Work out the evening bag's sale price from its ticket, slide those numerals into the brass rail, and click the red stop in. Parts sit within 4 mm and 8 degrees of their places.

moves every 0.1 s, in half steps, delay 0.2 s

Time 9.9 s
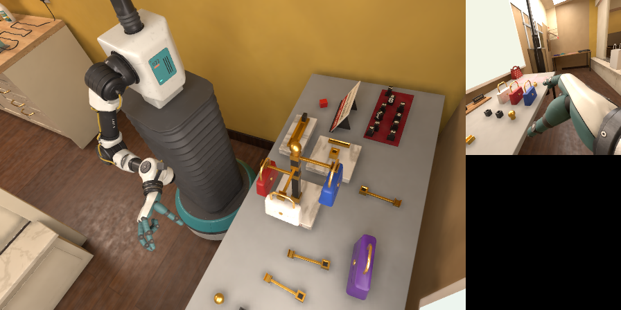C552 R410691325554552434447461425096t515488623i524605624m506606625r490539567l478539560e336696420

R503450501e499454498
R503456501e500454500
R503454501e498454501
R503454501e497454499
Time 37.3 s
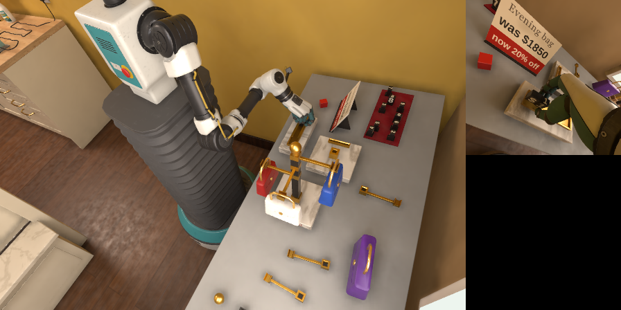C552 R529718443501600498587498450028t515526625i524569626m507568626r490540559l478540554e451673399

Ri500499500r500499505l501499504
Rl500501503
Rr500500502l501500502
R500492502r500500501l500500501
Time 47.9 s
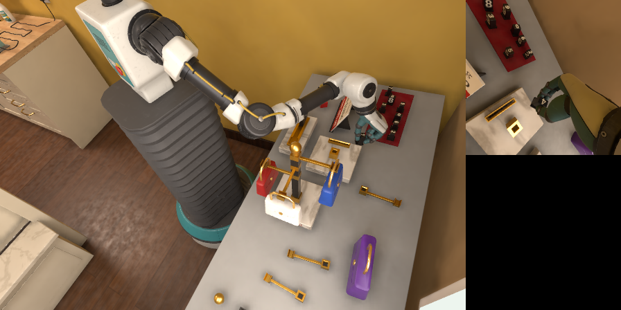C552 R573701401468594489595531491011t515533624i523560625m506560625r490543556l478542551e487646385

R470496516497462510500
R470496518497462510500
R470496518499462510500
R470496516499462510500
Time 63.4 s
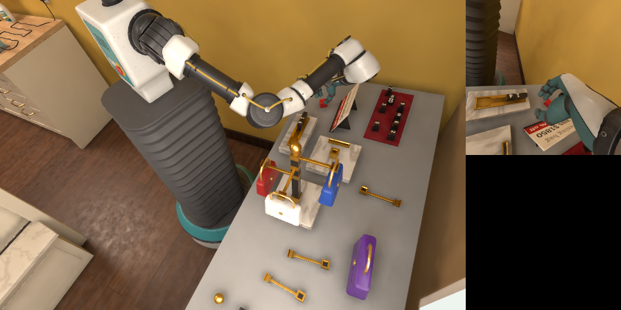C552 R547686439486599502458492590027t515526624i524568625m507568626r490540566l478539559e493641389

B507498500
B515496500
B523493500
B531491500
B537489500
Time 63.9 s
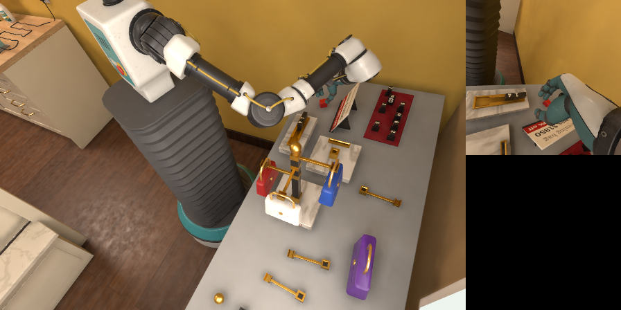C552 R550685441486599502458492590027t515526624i524568625m507568626r490540566l478539559e499641392

B542487500
B545486500
B547486500
B547486500
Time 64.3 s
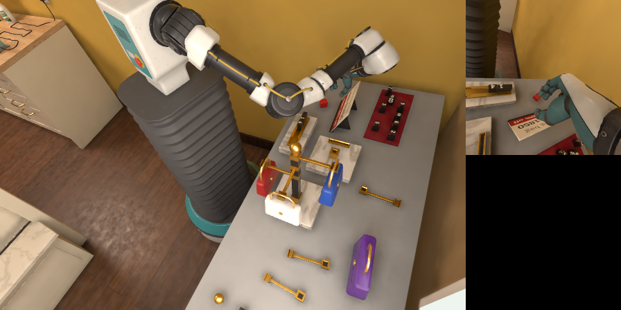C552 R566686449486599502458492590027t515526624i524568625m507568626r490540566l478539559e516641399

B548486500
B546487500
B543487500
B537489500
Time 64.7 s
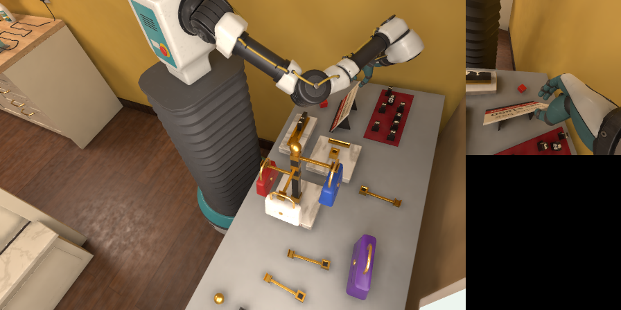C552 R586686458486599502458492590027t515526624i524568625m507568626r490540566l478539559e535641408

B532490500
B524493500
B517495500
B509497500
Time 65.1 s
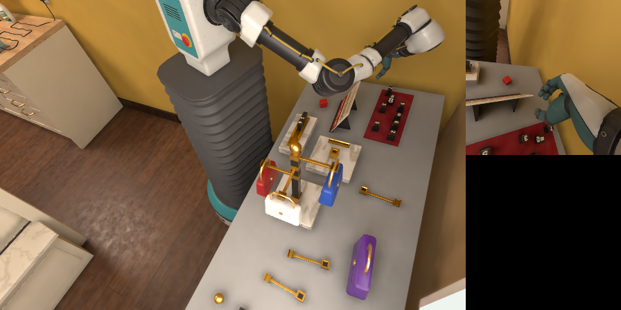C552 R601686465485599502458492590027t515526624i524568625m507568626r490540566l478539559e548641414

hold
hold
hold
R498498502
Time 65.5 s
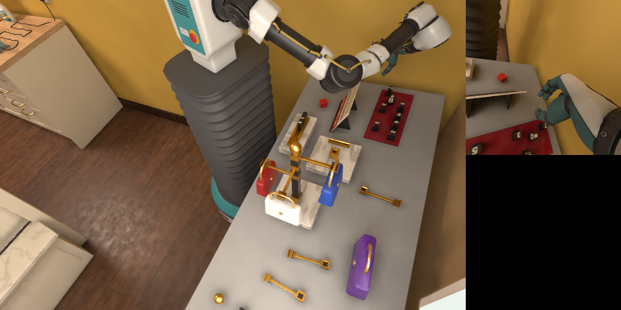C552 R603686466486599502458492590027t515526624i524568625m507568626r490540566l478539559e550641415

hold
hold
hold
hold
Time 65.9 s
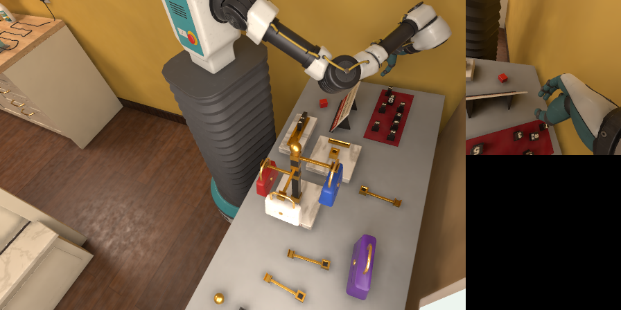C552 R603686466486599502458492590027t515526624i524568625m507568626r490540566l478539559e550641415

hold
R500500500500504500500
R504504499498508502500
R510512499499516504500
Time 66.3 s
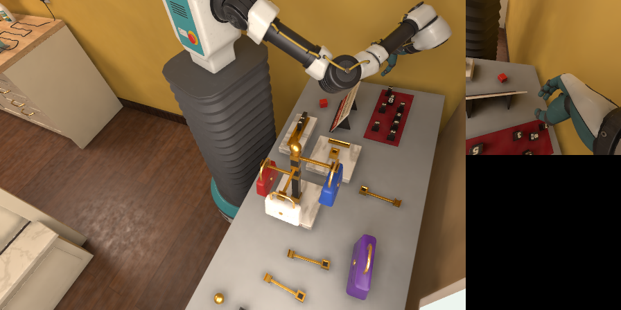C552 R603686466486599502459492591027t515526624i524568625m507568626r490540566l478539559e550641415

R514518500499524506500
R520524497499532508500
R524528497497536508500
R525530494497538508500
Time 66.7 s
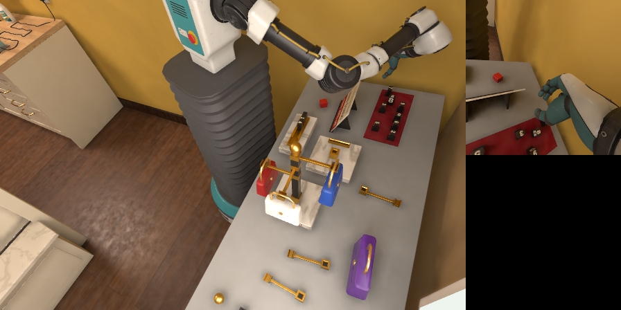C552 R607690466482598504473491596027t515526624i524568625m507568626r490540566l478539559e550642416

R525530494497538508500
R525530494497540508500
R528532496497540508500
R527532494497538508500
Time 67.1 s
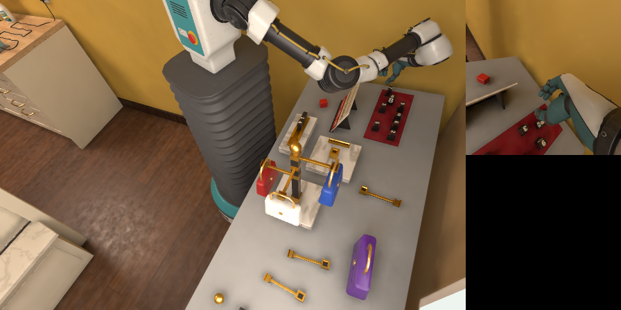C552 R612697464477597508500492600027t515526624i524568625m507568626r490540566l478539559e550643418

R527532494497538508500
R527532494497540507500
R525532494497540507500
R525532492497540507500
